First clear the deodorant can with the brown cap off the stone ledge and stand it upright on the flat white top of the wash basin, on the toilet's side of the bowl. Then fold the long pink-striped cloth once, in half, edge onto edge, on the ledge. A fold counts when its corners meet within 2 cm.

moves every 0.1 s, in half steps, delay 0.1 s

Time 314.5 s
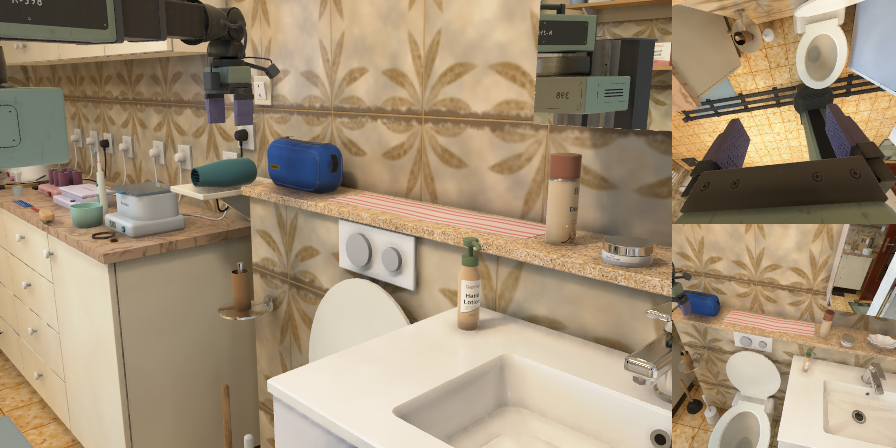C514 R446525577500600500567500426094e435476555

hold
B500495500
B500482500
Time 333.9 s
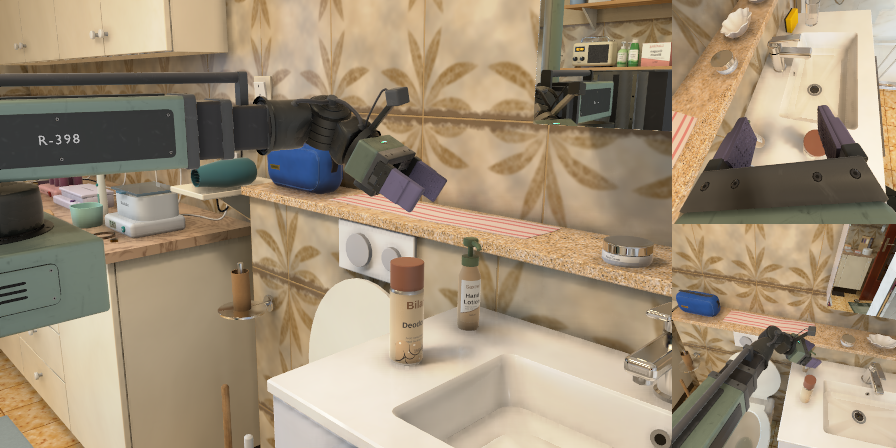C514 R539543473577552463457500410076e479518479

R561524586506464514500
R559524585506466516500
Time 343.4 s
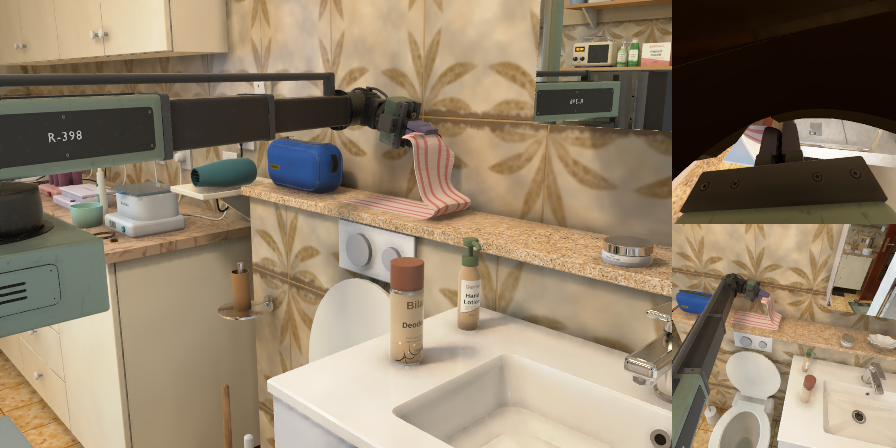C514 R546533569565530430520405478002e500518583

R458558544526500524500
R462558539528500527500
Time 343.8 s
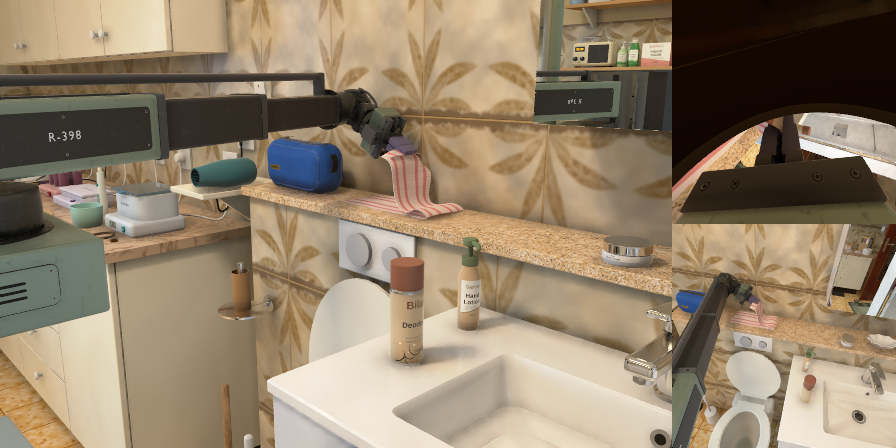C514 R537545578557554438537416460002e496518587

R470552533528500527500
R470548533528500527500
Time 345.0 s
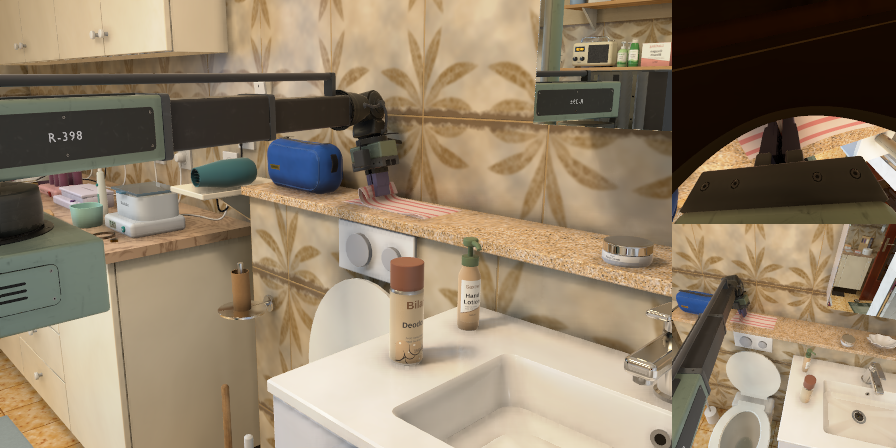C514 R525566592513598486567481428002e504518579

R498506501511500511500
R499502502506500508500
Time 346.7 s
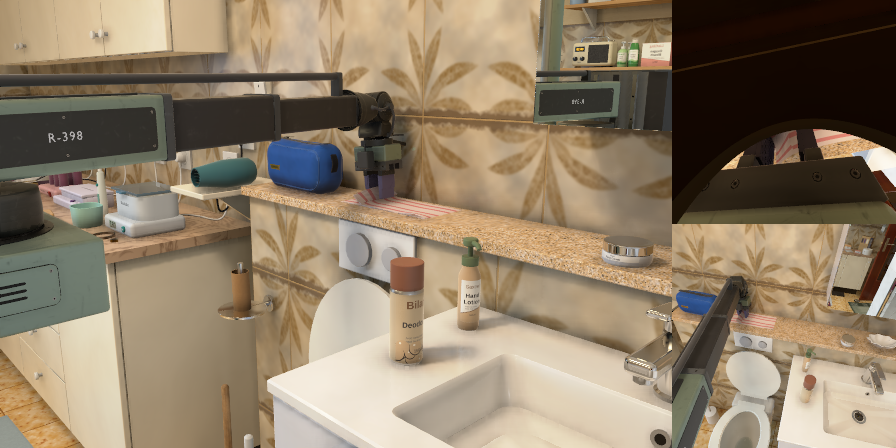C514 R525567592507599492568489427041e506518576

R500500500500500500533
hold
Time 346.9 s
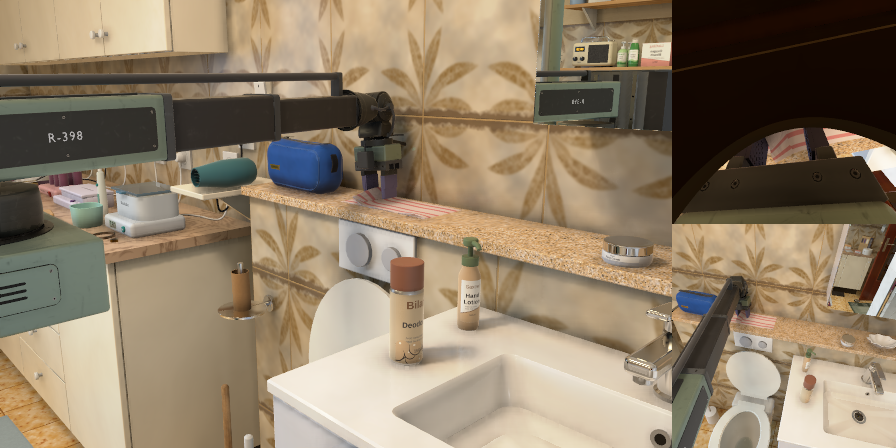C514 R525567592507599492568489427048e506518576

hold
hold
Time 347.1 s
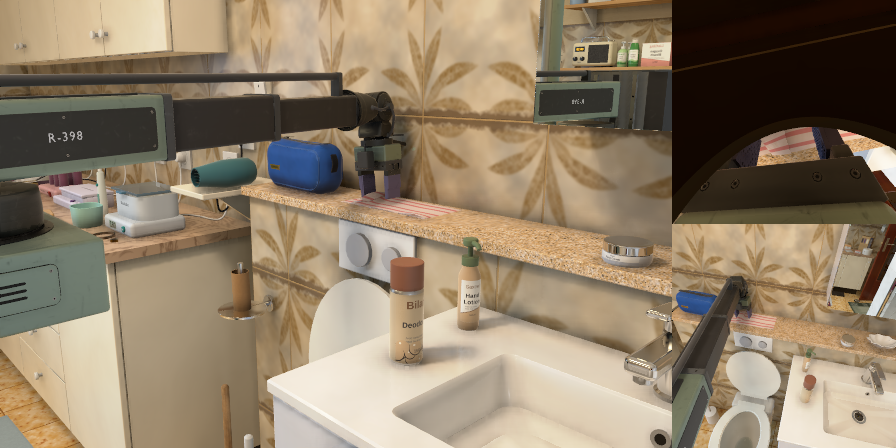C514 R525567592507599492568489427075e506518576

hold
hold
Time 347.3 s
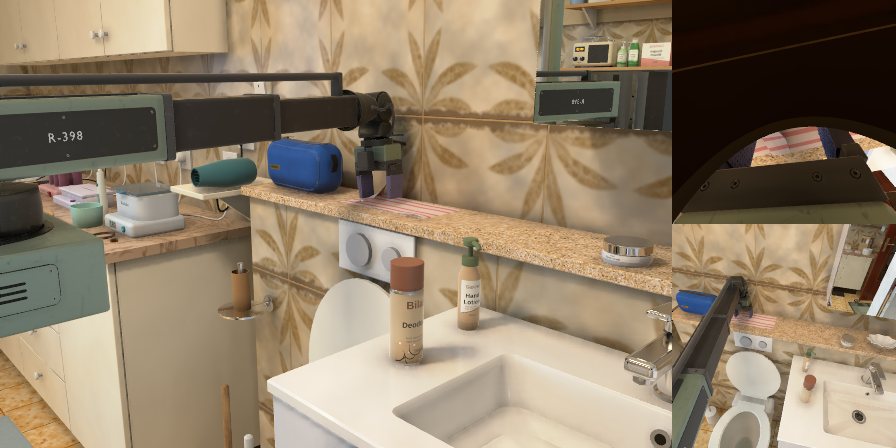C514 R525567592507599492568489427075e506518576

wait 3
R494502507507500506500
R489502511515500515492
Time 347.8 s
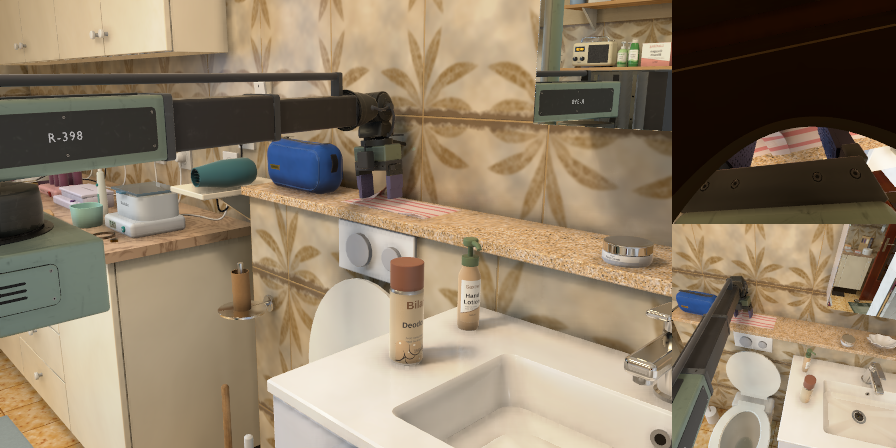C514 R524567593505600494568492427075e506518576

R488502513518500518500
R488500513517500515486
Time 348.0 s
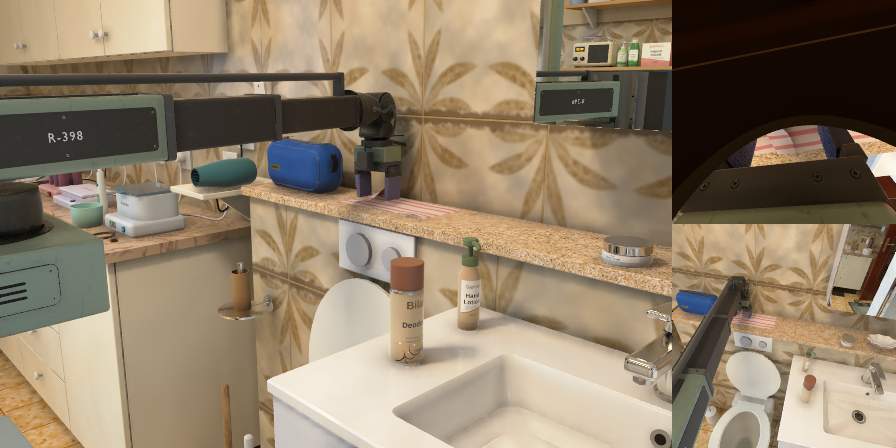C514 R523567594499600500568501427075e508518574

R487498515515500513500
R488496513515500513495
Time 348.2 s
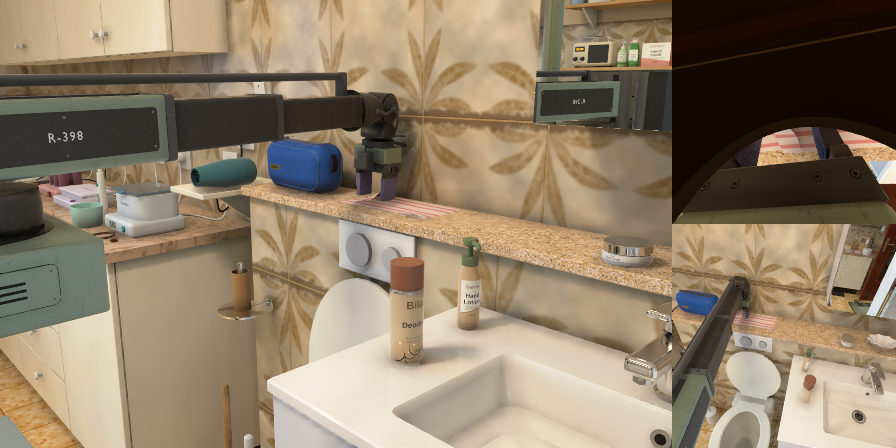C514 R522567596494600506568509427061e509518573

R488496513513500514500
R488494513515500515495
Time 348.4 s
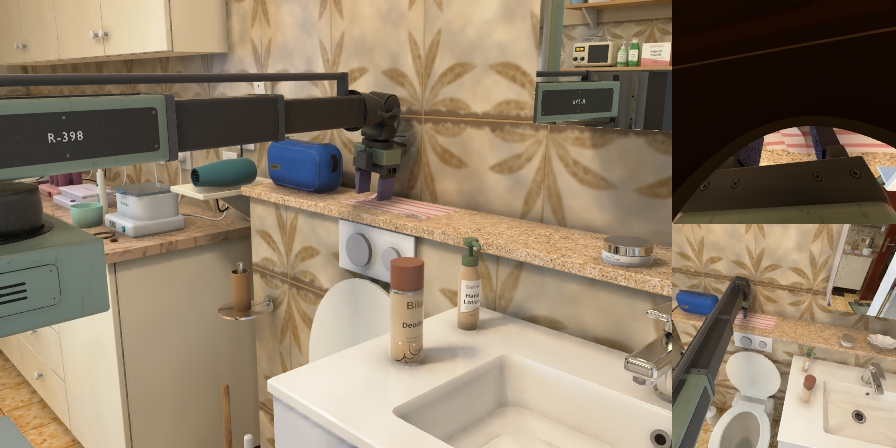C514 R520566597489599511567516428057e510518572

R489490511520500518500
R491486510525500522496
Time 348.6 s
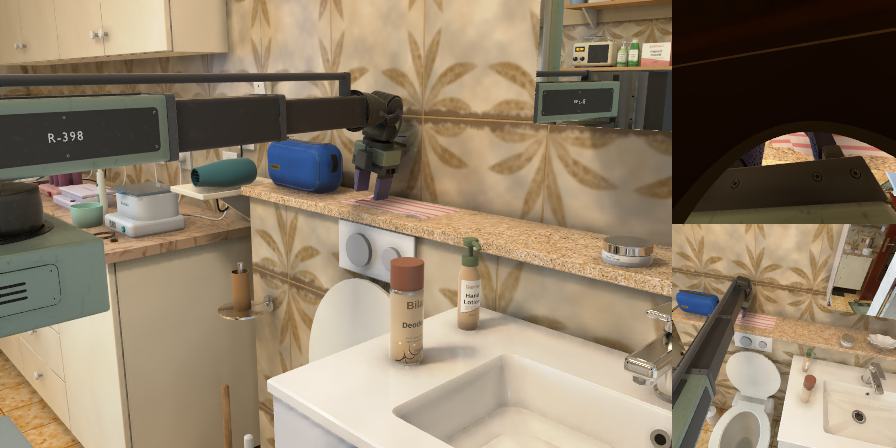C514 R519565599482597518566525429052e511518571

R493480509526500524500
R491476510526500524500
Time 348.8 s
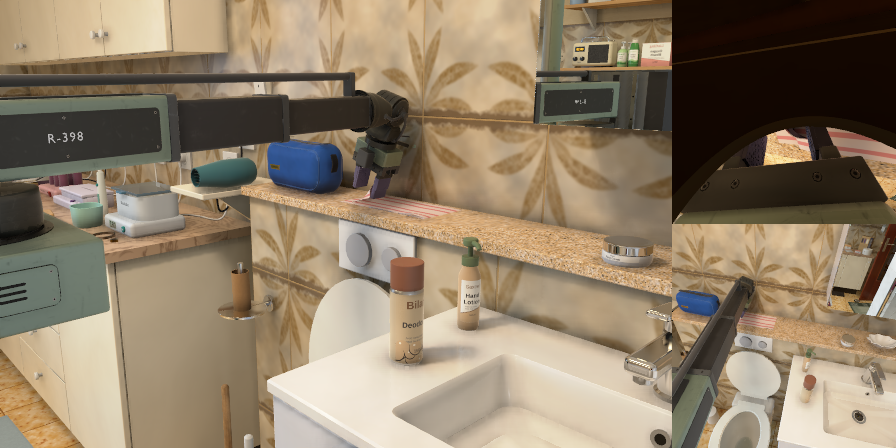C514 R518564600474592528563538432048e514519567

R489474511523500523500
R486474513521500521500
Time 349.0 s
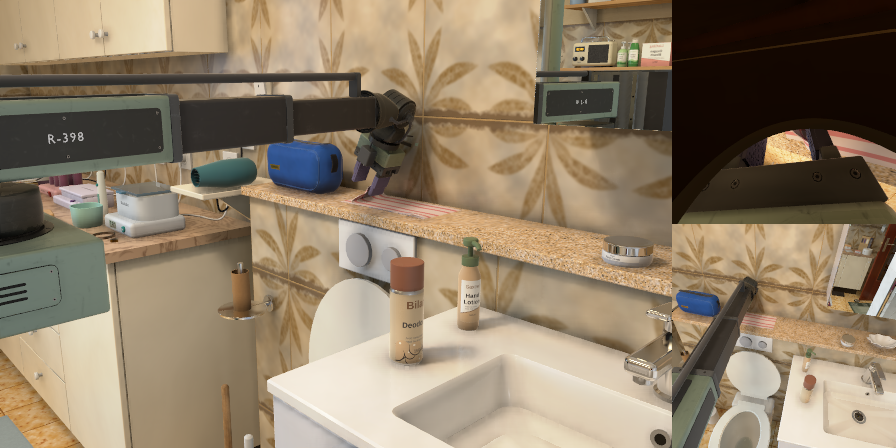C514 R517561601466587536559549436048e517518565

R485476517520500518500
R485478517517500515500
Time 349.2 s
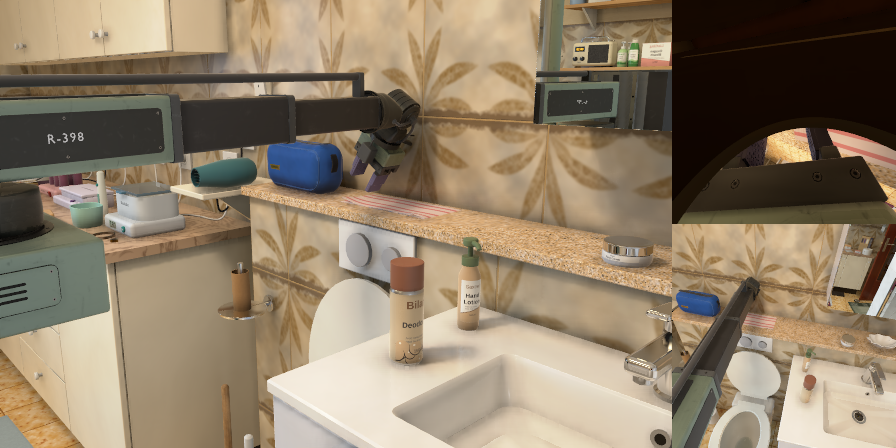C514 R515558603460581542555558440048e518518564

R491486510510500509500
R497494503
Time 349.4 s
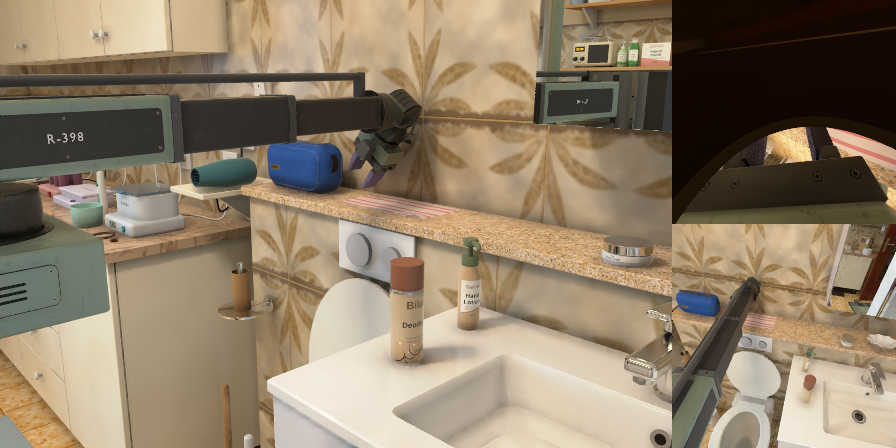C514 R514557604457578546553563443048e518518563

hold
hold
R485502481499502496540
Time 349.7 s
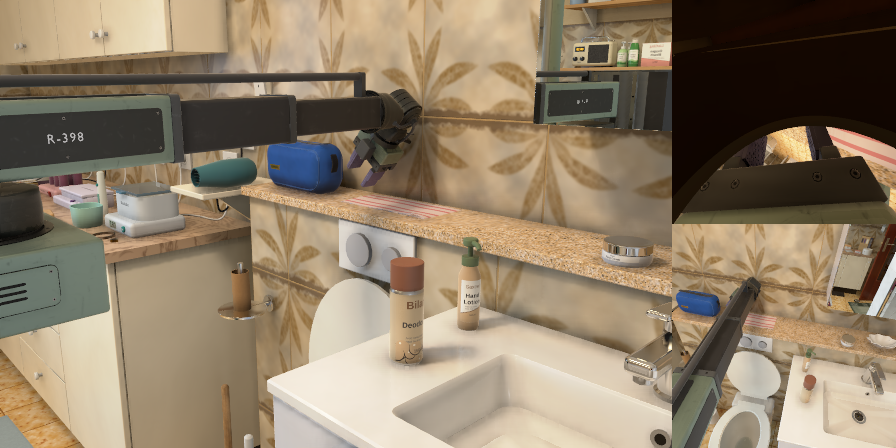C514 R514556604457578546553563443048e518518563

R468506458499506489540
R454506441500508485540
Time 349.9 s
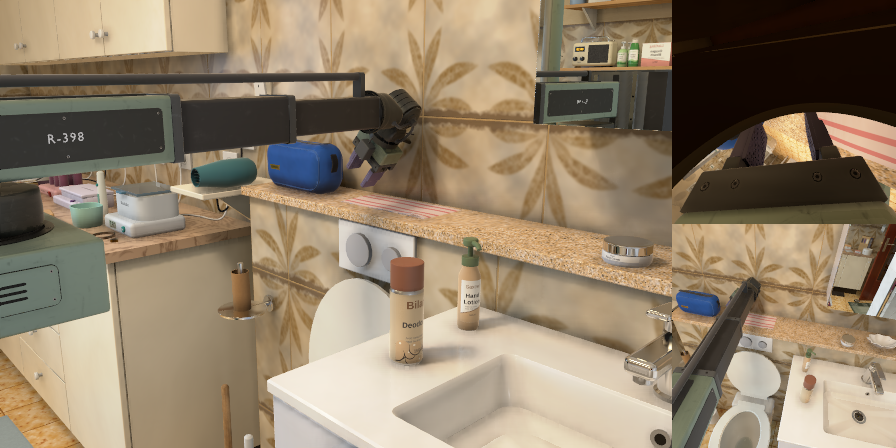C514 R512557601459579546554562442048e513518559

R449508436502508486540
R447508431500508485500
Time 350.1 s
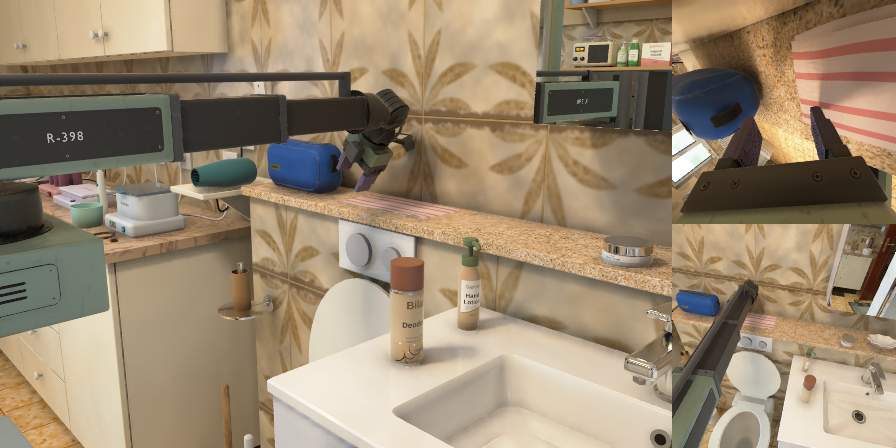C514 R507558595465581548555559441075e504518551

R444508426500508484500
R444508426500508484500
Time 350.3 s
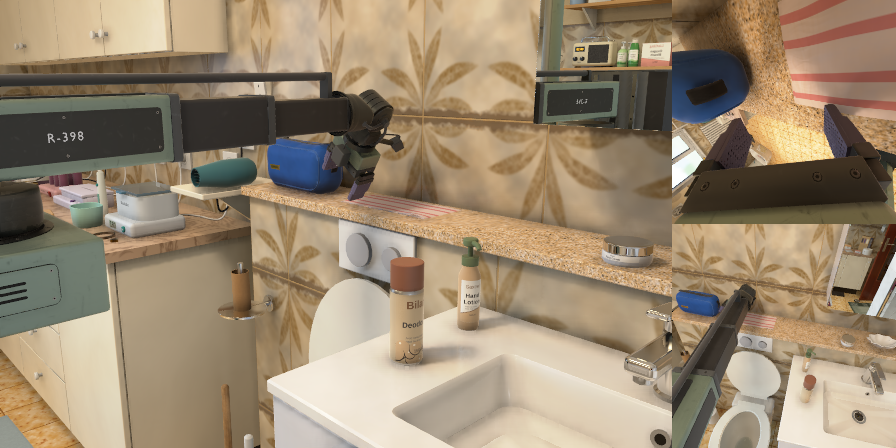C514 R501558587472582549556556439093e495518542

R444506426500508484500
R444506426500508484500
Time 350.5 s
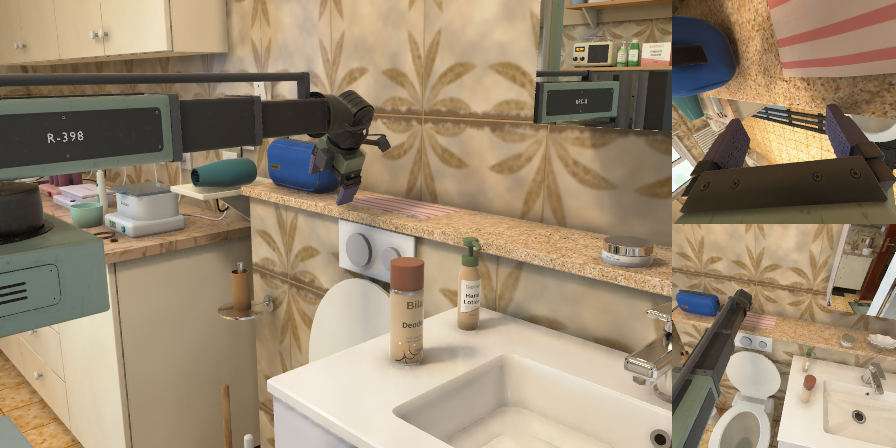C514 R494559578479584550558552438093e486518533

R444504426500508484500
R449504432500508484500
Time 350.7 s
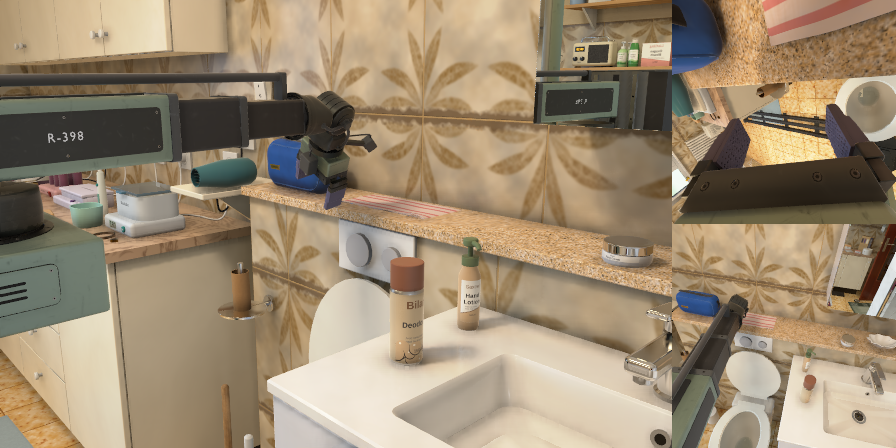C514 R488560570486585551559549436093e476518524

R453502439500508485500
R459502447501506488500
